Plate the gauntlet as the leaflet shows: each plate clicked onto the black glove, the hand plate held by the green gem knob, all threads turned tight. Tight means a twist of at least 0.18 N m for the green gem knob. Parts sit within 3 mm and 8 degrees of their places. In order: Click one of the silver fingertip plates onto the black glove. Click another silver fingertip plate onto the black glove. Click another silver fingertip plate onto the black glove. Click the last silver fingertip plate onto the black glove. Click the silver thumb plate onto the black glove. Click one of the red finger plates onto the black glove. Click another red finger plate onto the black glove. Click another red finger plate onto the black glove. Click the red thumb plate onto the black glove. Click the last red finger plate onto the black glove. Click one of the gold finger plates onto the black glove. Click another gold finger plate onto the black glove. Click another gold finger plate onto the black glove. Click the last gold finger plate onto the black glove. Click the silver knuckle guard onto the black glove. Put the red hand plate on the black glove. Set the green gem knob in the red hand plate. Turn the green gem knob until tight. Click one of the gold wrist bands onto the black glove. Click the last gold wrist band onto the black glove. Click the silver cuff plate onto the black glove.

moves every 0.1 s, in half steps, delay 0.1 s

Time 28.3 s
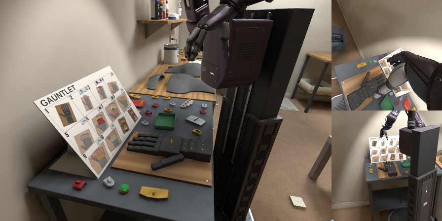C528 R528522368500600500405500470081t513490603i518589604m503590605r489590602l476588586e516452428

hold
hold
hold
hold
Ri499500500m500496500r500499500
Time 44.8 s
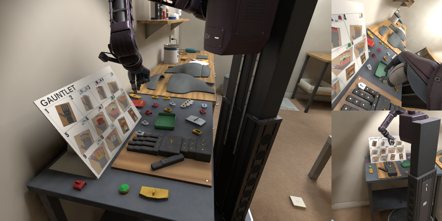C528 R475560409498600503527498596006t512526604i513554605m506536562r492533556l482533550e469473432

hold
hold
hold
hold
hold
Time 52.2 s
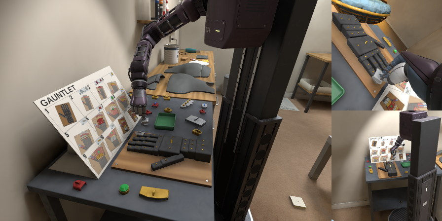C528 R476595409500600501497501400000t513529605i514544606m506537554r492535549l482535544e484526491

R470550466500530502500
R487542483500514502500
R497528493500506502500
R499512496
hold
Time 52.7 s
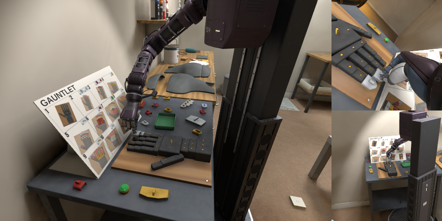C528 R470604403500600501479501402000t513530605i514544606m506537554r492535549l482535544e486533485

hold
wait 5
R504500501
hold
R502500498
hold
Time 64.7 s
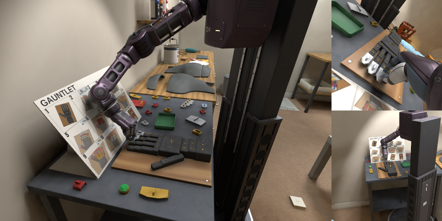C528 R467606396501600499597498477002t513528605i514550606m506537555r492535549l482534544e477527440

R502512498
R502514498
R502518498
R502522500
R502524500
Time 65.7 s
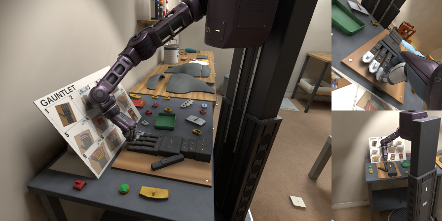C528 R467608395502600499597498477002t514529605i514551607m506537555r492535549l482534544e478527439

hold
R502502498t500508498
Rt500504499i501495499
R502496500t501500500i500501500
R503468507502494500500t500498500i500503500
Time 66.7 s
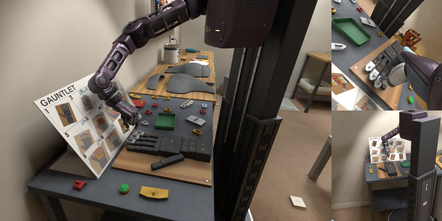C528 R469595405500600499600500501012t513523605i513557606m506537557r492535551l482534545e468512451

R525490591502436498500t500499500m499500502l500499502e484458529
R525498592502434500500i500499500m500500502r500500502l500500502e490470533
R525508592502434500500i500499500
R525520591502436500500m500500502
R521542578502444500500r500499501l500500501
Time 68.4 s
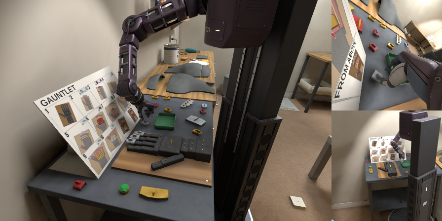C528 R478608439500600500568500574013t513522605i513557605m505537562r492534556l482532550e469513460

R502528498t500505500i501495500
R500518498t500505500i501495500
Rt500504500i501495500
R502502500500498500500t500505500i500495500
Rt499505500i500495500
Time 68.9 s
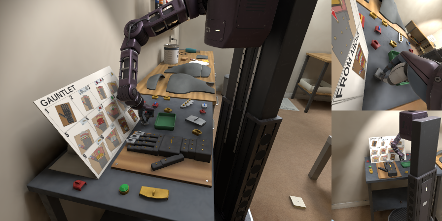C528 R478613439500600500568500573001t513530605i514549606m505537562r492534556l482532550e470517458

Rt499505500i500495500
Rt500503499i500497499
Rt501507497i501492497m500499498r500500498l500501499
Ri501492496m500500497l501500498
R500498498t501509497i501495497r500500497l501500498
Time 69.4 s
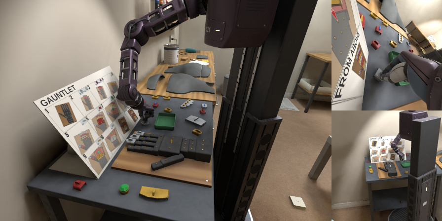C528 R478613439500600500567500574000t512531605i514545606m505537562r492534555l482532549e470517458

R500494498m500500497l501500498
R503476496500502500500r500500498l500500498
R507446493500506500500t501507498i501493498m500500497r500500498l500500498
R518422483500518500500
R530410469500534500500m500500497r500500498l500501499e482444527
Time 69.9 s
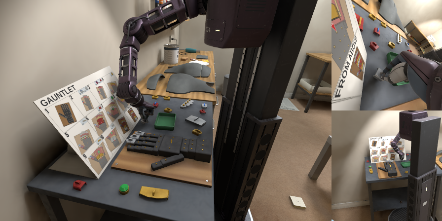C528 R478609438500600500568500573000t512532604i513547605m505537557r492533552l482533546e469514460

R544422454500550500500e488456520
R552446443500562500500e494476511
R559472438500568498500
R559488438500570498500t502507498i501493497r500501499l500501499
R557496438500572498500
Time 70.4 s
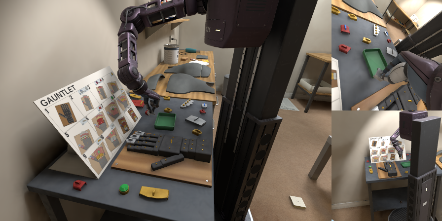C528 R489593426499600500594500534000t512532604i514546606m505537555r492533550l482534545e467506465

R553500437500572500500
R543500439500574500500e504512509
R532500441498574500500r499501499e502504509
R517500444498574500500
R504502446498574500500
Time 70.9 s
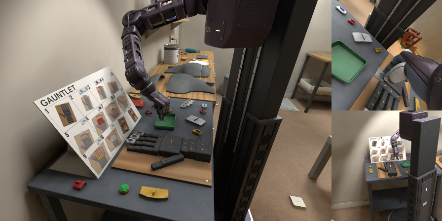C528 R499592413500600501598501480000t513532604i514546605m505537555r492535549l482534544e468509466

R492502449498574500500
R479502451498576500500
R464500456500574500500e500496510
R451500460500574500500e500498508
R440500462500572502500e502500511
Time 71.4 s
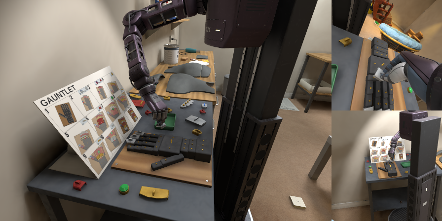C528 R495593402500600501568500427000t513532604i514546605m505537555r491535548l482535544e468509468

R432500464498572502500
R427502465498570502500
R423508467500570502500
R425520469500568502500
R428534472500564502500
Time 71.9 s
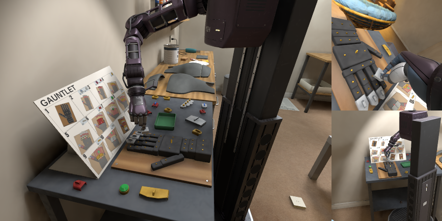C528 R479593393500600500516500401000t513532604i514546605m505537555r491535548l482535544e471514472

R445546479500552502500
R466552485500534502500
R485544493500516502500
R496528497
R498512498
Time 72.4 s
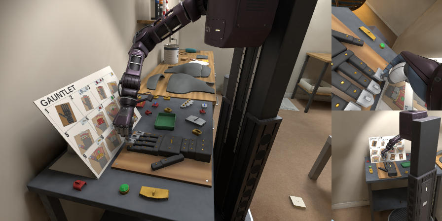C528 R467603389501600500479500402000t513532604i514546605m505537555r491535548l482535544e477527470

hold
hold
hold
R502500500
hold
hold
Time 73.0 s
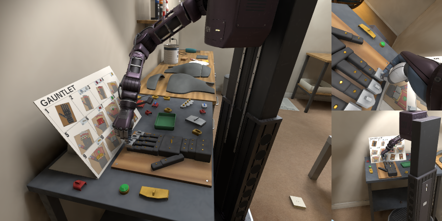C528 R467604389500600500479500402000t513532604i514546605m505537555r491535548l482535544e478528469

hold
R502500498502502498500
R502504498505502497500
R502506498507502497500
R502510498
R502512498
R502512500
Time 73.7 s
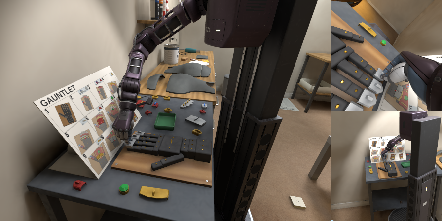C528 R467605389502600503477503403000t513532604i514546605m505537555r491535548l482535544e478528468

R502512500
R502512498
R502512498
R502514500
R502520500
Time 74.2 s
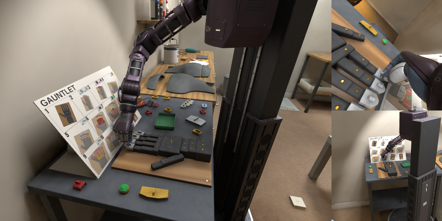C528 R467608389501600502477503403000t513532605i514546605m505537555r491535548l482535544e478529467

R502524500
R504528501
R504532501
R498502498500500500500
hold
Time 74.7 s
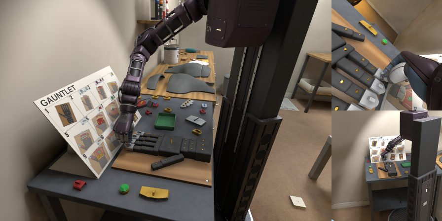C528 R467608388501600502477502403000t513531605i514545605m505537554r491535548l482535544e478530466

hold
Rt499509497
hold
hold
R498500498t500505498i501497499
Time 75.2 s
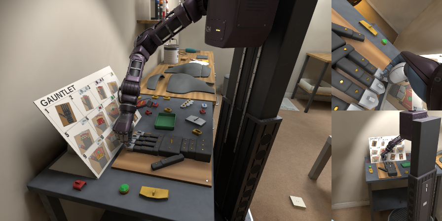C528 R467608388501600502477502403000t513531605i514545605m505537554r491535548l482535544e478530467

R500494498t500501500i500499500
R509464504500496500500t500498500i500502500
R524432515500490500500t500496500i499503500
R552424537500480500500t500492500i499508500m500500501r500500501l500500501
R580438559500472500500i499508500m500500504r500499504l500500502
R600460573500464500500t499496500i499507500l500500503
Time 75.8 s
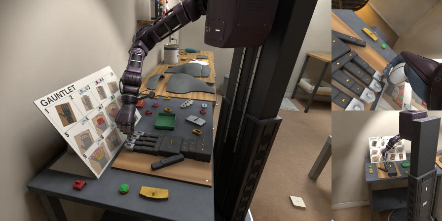C528 R473597393501600502486502401006t513525605i513550605m505537555r491535549l482535544e477523477

R607480576500460500500m500500503r500500503l501499504e511472567
R611494577500458498500m500501503r500500503
R611500579500458498500m500500502r500500502l501499502
R611500581500458498500m500500502r500500502l500500501
R608500582500458498500l500500501
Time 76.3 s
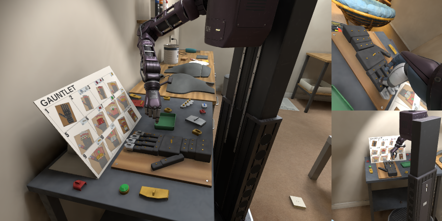C528 R496592410500600502515502401011t513522605i513556605m506537560r491534554l482533549e480519490

R608500584500456498500m500500502
R603502585500456498500l500499501
R600502591500454498500
R594502594500454498500e528480546
R591500597500452498500e540484555
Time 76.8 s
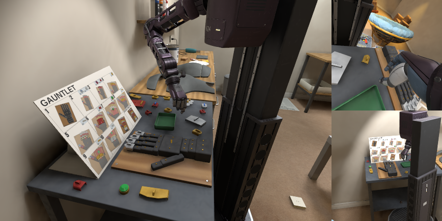C528 R520592431499600501549501413011t513522605i512556605m506537562r491534555l482533550e486515502

R588500601500452498500e555486562
R584500604500450498500e563482563
R577500607502450498500e565474564
R569500607500450500500e567470556
R566500611500450500500e569464554
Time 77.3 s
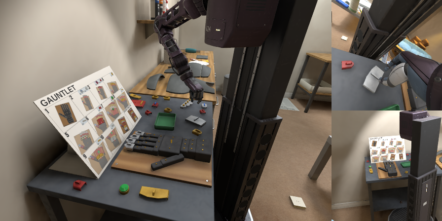C528 R541592455499600500580501440011t513522605i512556605m506537562r491534555l482533550e499511517

R562506612500450498500e555466541
R560516608502450498500e539476528
R552540598502456498500e522500511
R545560580500462500500
R527566550500476500500
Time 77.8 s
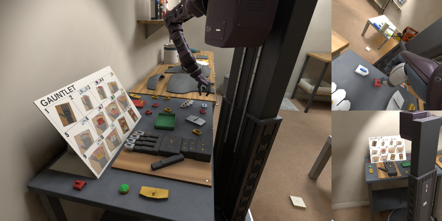C528 R556596482500600500597500476011t513522605i512556605m506537562r491534555l482533550e511505526

R514556523500488500500
R503536505
R502520500502498500500
hold
hold
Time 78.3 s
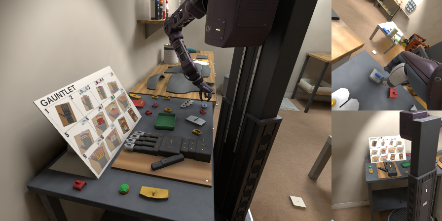C528 R560608489500600500599500487011t513522605i512556605m506537562r491534555l482533550e511513522

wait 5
R498500498
hold
hold
hold
R501514496t500506500i500496501
R501528496500502498500
R500528498t500506500i501495500
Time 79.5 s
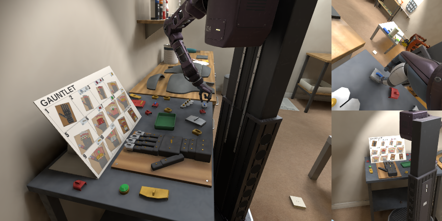C528 R560610489500600500599500488008t513525605i512554606m506537562r491534555l482533550e510514522

R500518498t500506500i501493500
R500508498t500505500i501493500
R500504498t500506500i501493500
hold
Rt500505498i501493498l501500499
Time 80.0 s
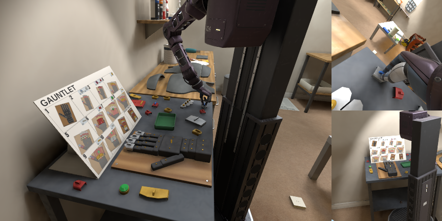C528 R560613489501600500599499487000t513532605i514547607m506537562r491534555l482533550e510517520

Rt501508496i501490496m500500497r500500498l501500498
hold
Rt501512497i502490497r500500498l501500498
R500496498t501511497m500500497r500500498l501500498
R500494498r500500498
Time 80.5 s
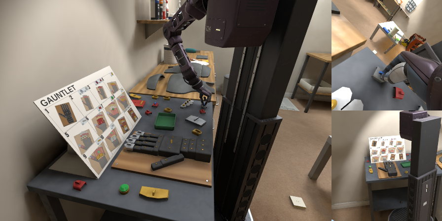C528 R560613489501600500599499487000t512532605i514546606m506537559r491534553l483533548e510517520

R499474494i501489496m500500497r500500498l500500498
R496442487500502500500
R492418466500506500500t502510497m500500498r500500498l500500498
R486410436500514500500
R478422404500520500500
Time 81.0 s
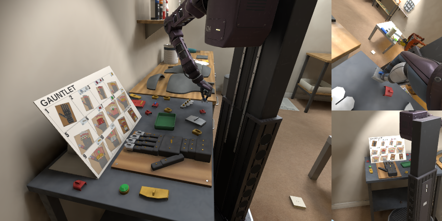C528 R558599484500600500599500483000t512532605i513546606m506537555r492534550l482533545e511509524

R472448382500524500500
R469474370500526500500m500500499r500501499l500501499
R467490367500528500500
R465496367500530500500
R463500366498530500500
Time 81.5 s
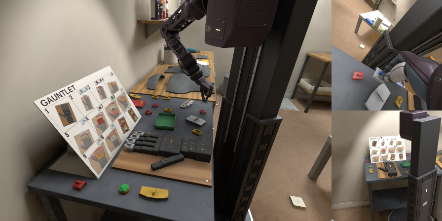C528 R552592457500600500593500464000t512532605i513546606m506537554r492535549l482534544e506517518

R458500370498528500500
R452500372500528500500
R445498375500528502500
R440500378500528502500
R436500381498528502500
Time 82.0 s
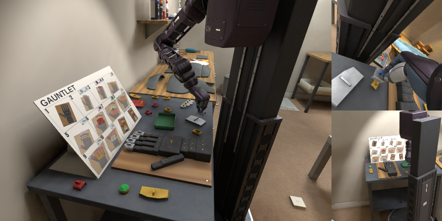C528 R540592426500600500582500443000t512532605i513546606m506537554r492535549l482534544e498533499

R429500384498528500500
R424498387500526500500
R420498389500526500500
R417500392500526502500
R415500394498526502500
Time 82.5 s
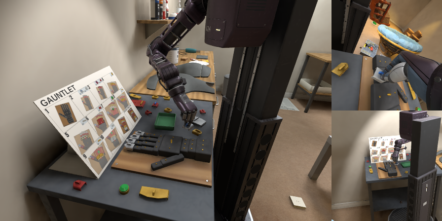C528 R522592398501600500567500426000t512532605i514546606m506537554r492535549l482534544e491539479

R414502396500526502500
R413504395500526502500
R416516400500524502500t503511497i502490497r500501499l500501500
R420532407500522502500
R440546429500518502500
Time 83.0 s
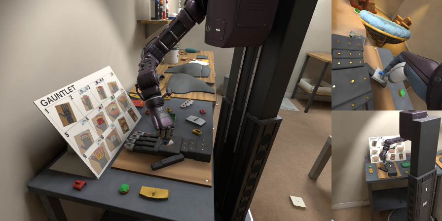C528 R501594373501600500550500413000t513533605i514546606m506537554r492535548l482534544e487540459

R464552456499512504500
R483546480
R495530493
R500514498498500502500
hold
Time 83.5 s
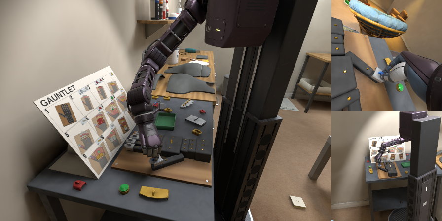C528 R494604365500600500544500410000t513532605i514546606m506537554r492536548l482535544e489542447

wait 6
R502500500
hold
hold
hold
R500502500500506498500
R498504500497516495500
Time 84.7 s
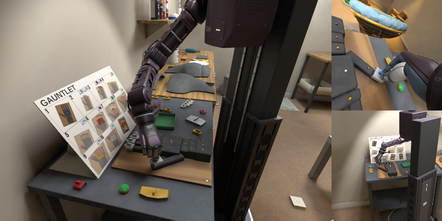C528 R494604365500600500543500410000t513532605i514546606m506537554r492536548l482535544e490542448

R496506499497520495500e504506513
R498510500
R500512500
R502514498
R502512498
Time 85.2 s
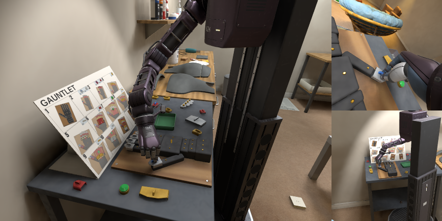C528 R493606365502600498534497406000t513532605i514546606m506537554r492536548l482535544e491543449

R502512498
R502512500t503511496i501491497
R502514500
R502518500
R502522500500500500500
